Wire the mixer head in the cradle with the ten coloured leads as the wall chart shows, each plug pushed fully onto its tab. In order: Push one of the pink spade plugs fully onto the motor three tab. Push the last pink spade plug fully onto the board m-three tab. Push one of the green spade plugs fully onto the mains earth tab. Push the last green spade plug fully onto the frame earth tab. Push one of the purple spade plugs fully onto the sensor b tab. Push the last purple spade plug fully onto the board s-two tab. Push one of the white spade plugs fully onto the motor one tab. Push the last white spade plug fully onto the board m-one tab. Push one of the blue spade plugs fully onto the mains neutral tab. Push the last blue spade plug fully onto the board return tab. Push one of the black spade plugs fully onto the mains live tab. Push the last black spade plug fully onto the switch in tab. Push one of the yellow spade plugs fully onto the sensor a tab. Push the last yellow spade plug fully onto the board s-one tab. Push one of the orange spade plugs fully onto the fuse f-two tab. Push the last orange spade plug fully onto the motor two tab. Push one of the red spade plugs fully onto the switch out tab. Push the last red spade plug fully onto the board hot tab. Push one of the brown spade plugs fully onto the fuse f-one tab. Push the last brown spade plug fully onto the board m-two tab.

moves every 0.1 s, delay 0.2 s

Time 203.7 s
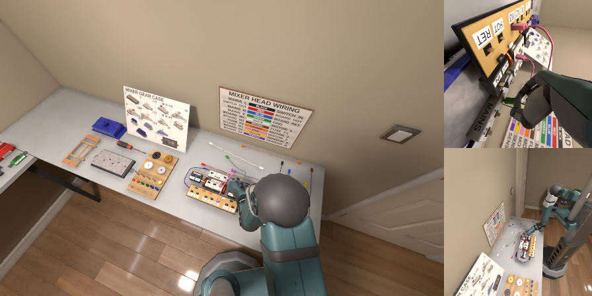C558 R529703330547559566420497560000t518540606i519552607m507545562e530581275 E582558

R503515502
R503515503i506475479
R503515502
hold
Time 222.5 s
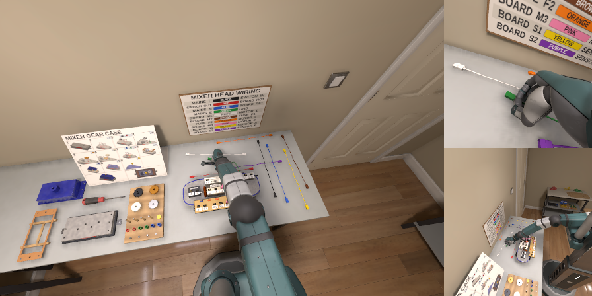C558 R489734375466594506519500598000t518544606i519556607m506543572e520628278 E582558

Rt504519486i504482488m500500497
Rt503515489i503485491m500500497
Rt502512492i502488494m500500497
Ri502488493m500500497
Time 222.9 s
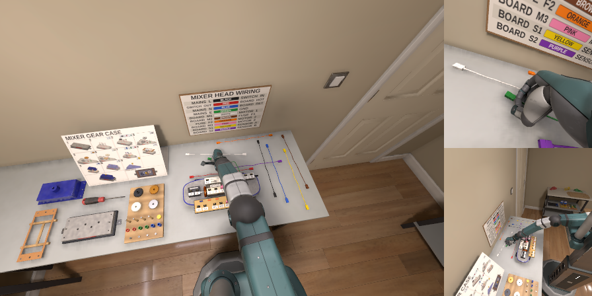C558 R489734375466594506519500598000t518544606i519556607m507544568e520628278 E582558

R500500500t502513491m500500497
R500494500t502515490i502487492
R500486500t500513491i500488493m500501498
R501478499
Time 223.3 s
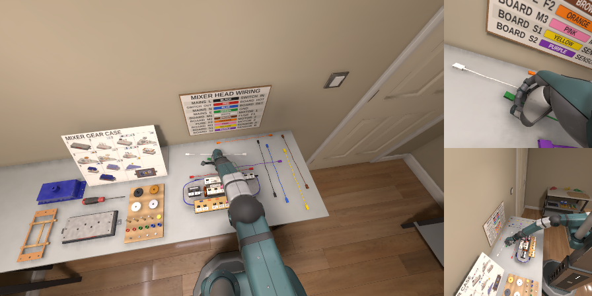C558 R489733375466594506519500598000t519543607i521556608m507544564e520628278 E582558

R503475498t501513491m500501499
R504474499500501500500
R504476498
R504479498
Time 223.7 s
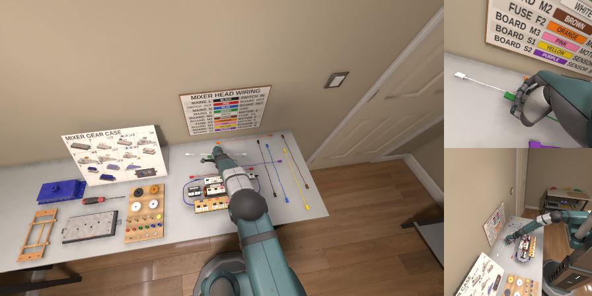C558 R490724374466594507520500598000t519543607i521556608m507545563e520618279 E582558

R503483498
R503487499
R502491499
R501495499
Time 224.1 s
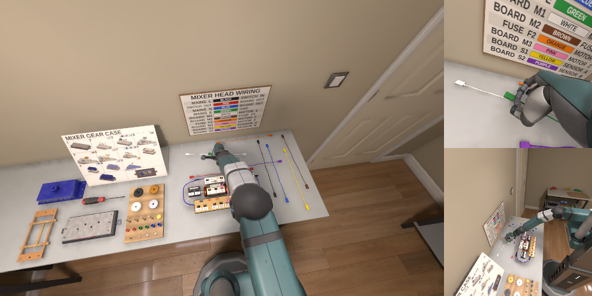C558 R491716374466594507520500598000t519543607i521556608m507545563e521608279 E582558

hold
R500500500
hold
hold
R501491498
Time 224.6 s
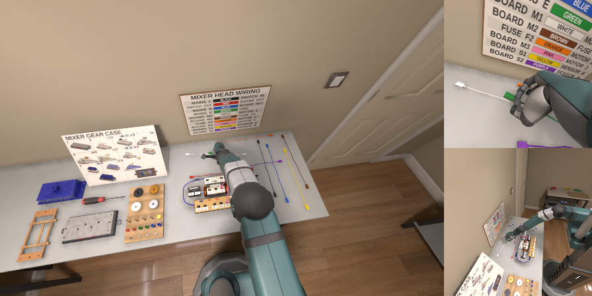C558 R492714374467594507520500598000t519543607i521556608m507545563e521605279 E582558

R501480497
R501468495
R501460493
R501452492501499499500
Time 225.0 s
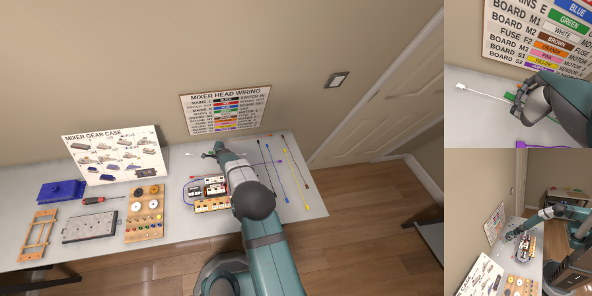C558 R492710373467594507521500598000t519543607i521556608m507545563e521601278 E582558

R501450489502496497500t501516488i501485490
R501454483505490492500t502518486i502483488
R501461478508484487500t503521484i503481486
R501475477510480484500t504523481i504479484
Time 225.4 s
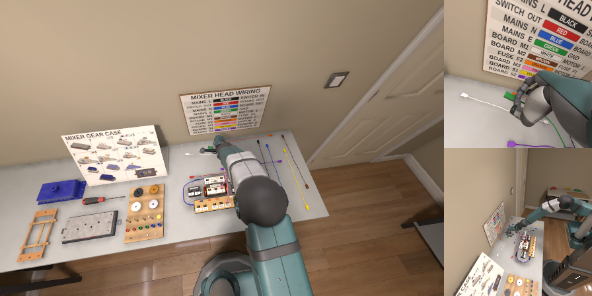C558 R493689369469595508516497599000t519544607i520556608m507545563e522579272 E582558

R500487477511479482500t505525479i506477482
R500495478512479482500t505526478i506476481
R500498478512480481500t504523481i505479484m500501499
R501499477512481481500t504520485i504482487m500501498
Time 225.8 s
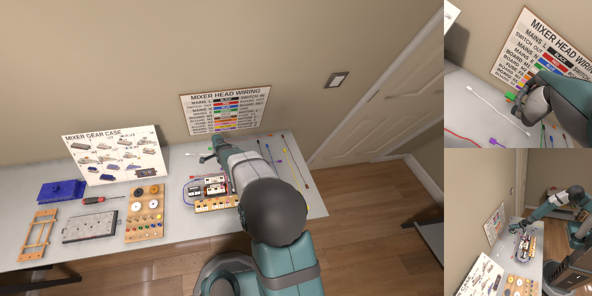C558 R494680360489598518485481597000t518544607i519555607m507545563e522568265 E582558

R501499478513481481500t503516488i503485490m500501498
R501500478513482480500t502513491i502488493
R501499479512483481500m500500501
R501500481511485482500
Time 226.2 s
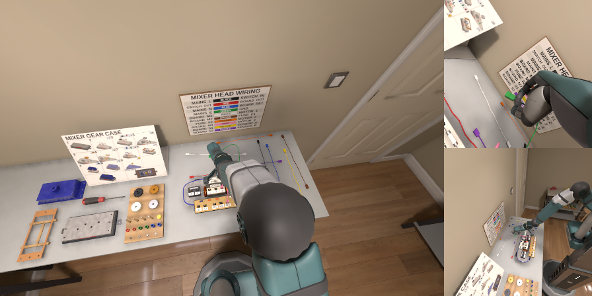C558 R496679351509593536452472583000t518544607i519556608m507546561e521563262 E582558

R502500483510487484500
R502500486509490487500
R501500489507492490500
R501501491505494492500
